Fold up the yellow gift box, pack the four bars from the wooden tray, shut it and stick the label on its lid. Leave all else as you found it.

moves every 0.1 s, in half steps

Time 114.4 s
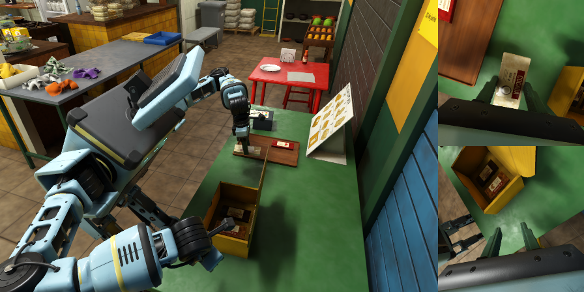C535 R491660357513588545571523433040e410619308 L529667487523597497484501401054e501615561

L465498383498490502500e559458390
L465498381500492500500e555468380
L467500379e545472377
L469502379498502500500e533478377
L471502381498508500500e523488379
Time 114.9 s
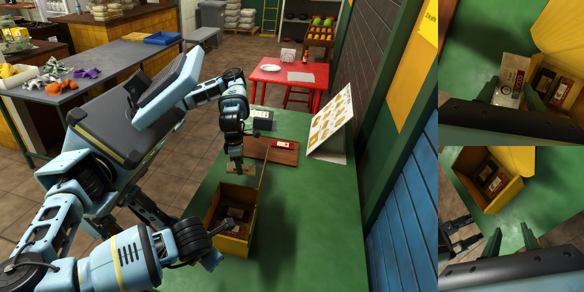C535 R491660357513588545571523433040e410618308 L519668451523597498490500400054e515605528

L471502379498510500500e515496378
L473500379500512500500e505496380
L473502381500514500500e495498382
L473502379498514500500e487502386
L473506381498514500500e481512388
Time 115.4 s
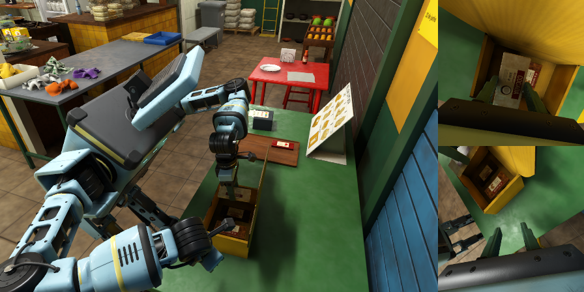C535 R491660357513588545571523433040e410618308 L512668417522597496479500402054e515605494

L477528403498512498500e481522406
L486562440e490536438
L495584472498504500500e501546468
L502586492e506544486
L504572502500500500500
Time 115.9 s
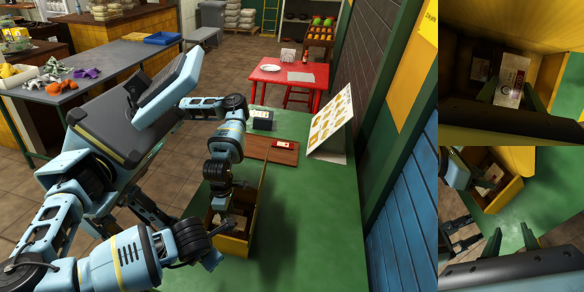C535 R491660357513588545571523433040e410618308 L508685402522597494473500404054e513615478

L502554502
L500532502
L500514502
hold
hold
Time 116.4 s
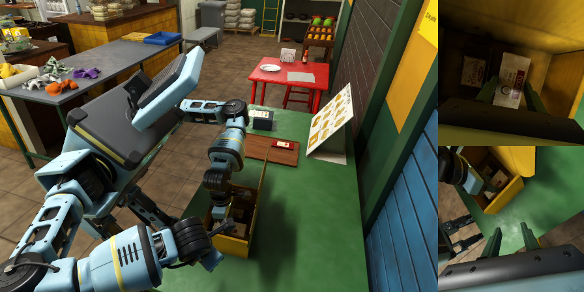C535 R491660357513588545571523433040e410619308 L509693402522597494473500404054e514619477

L500500500
L500500500500500500510
hold
hold
hold
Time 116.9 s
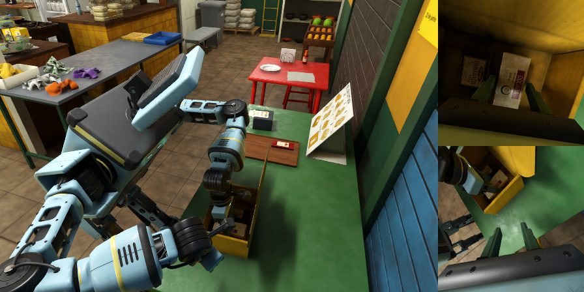C535 R491660357513588545571524433040e410619308 L509693402522597494473500404064e514619477

L500480500
L500444500
L500410504e494450512
L502390512e493436522
L511406542500496500500
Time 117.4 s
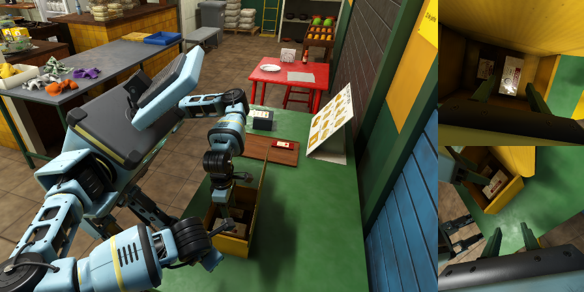C535 R491660357513588545571524433040e410618308 L509672404522597493474500404064e513609481

L520448587500490500500
L527482617500486500500
L532496627502486500500e517494620
L529500625502486502500e507494622
L529502625502486502500e497498622
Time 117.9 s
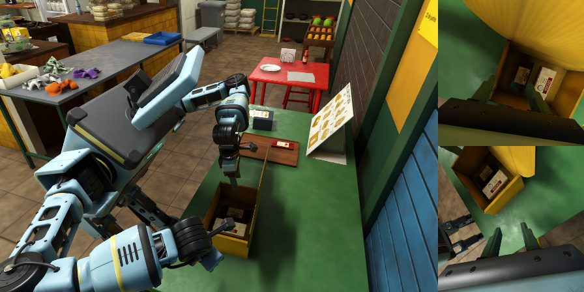C535 R491660357513588545571524433040e410618308 L516668436523597496486500401064e517605510

L534502627500488500500e490510630
L537502625500490500500e480514631
L545500621
L555500615502500500500
L561502610502504500500
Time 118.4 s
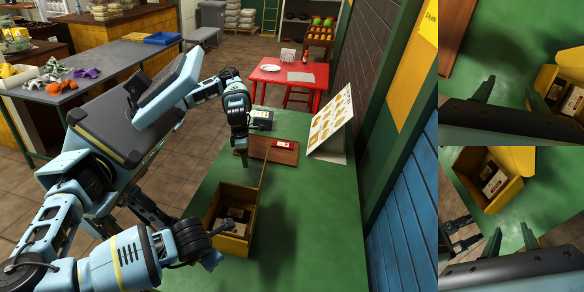C535 R491660357513588545571524433040e410618308 L528668470523597497490499400064e510610545

L565502608502508500500e453528595
L569502608500510500500e450526581
L569502606500510500500e452526569
L569502606502508500500
L569502606502508498500
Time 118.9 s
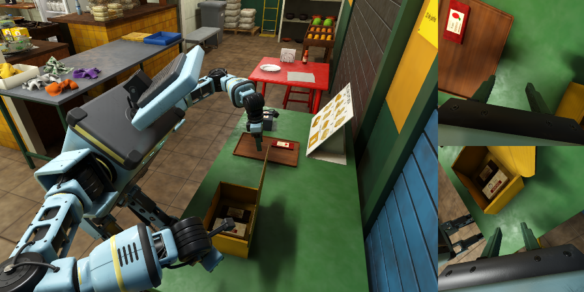C535 R491660357513588545571524433040e410618308 L547669499522597496482500402064e497618566

L569502608500510498500
L569502608500510500500
L569502606500510500500e477508521
L569502606502510498500
L567512600502508498500
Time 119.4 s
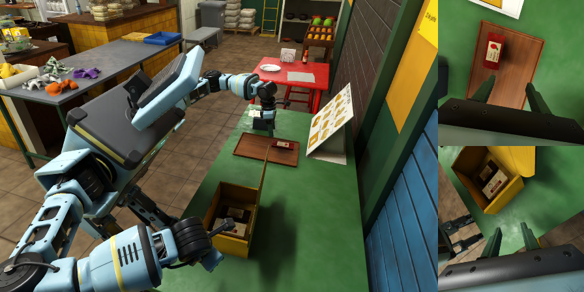C535 R491660357513588545571523433040e410618308 L565669529522597494473500404064e489622574

L562538588502506498500
L550556565500506498500
L529564531
L512550506
L504522498
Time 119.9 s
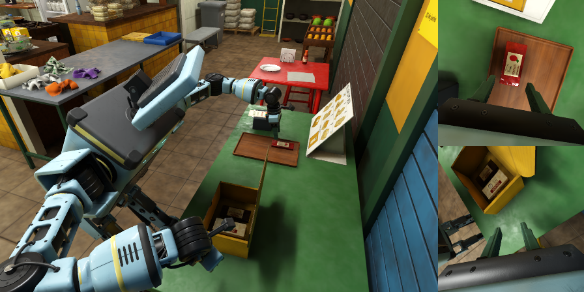C535 R491660357513588545571523433040e410618308 L574683541522597493470499405064e490626573

hold
L500500498
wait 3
L500500496
hold
hold
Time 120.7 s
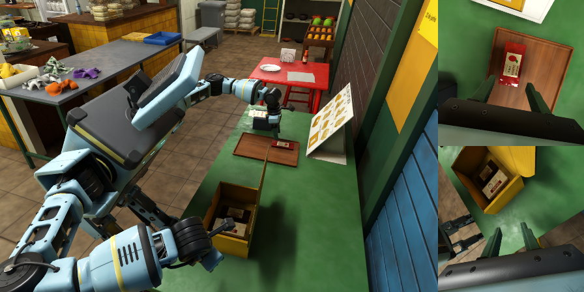C535 R491660357513588545571523433040e410618308 L574683541522597493470500405064e491626573

hold
L522516493502500500504
L540532485502498500500e537496467
L540540483e539500465
L530540489e527506473
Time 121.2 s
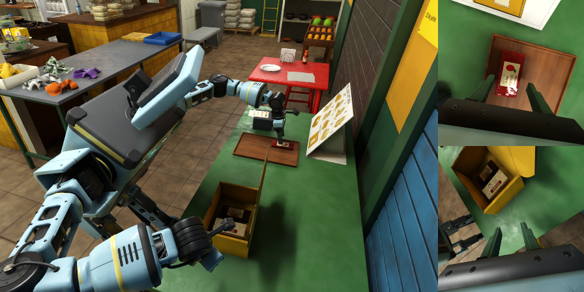C535 R492660357513588545571524433040e410618308 L580688538522597494471500404068e497626568

L516540496e518510484
L506534500
L500520500
hold
hold
hold
